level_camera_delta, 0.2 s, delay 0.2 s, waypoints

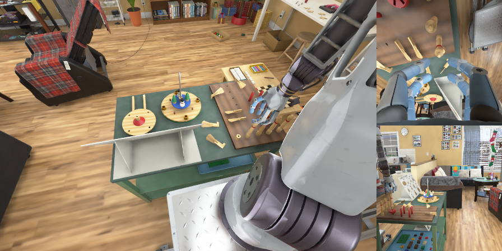R 301 512 401, -26 97 1, -4 0 -100, 34, tips 18 -25 147, 18 25 146, -18 25 146, -18 -25 146. Base. Camera 703, 0 82 57, 100 0 0

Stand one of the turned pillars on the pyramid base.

R498518499500499499499t500500500i500500500m500500500r500500500 B500500500
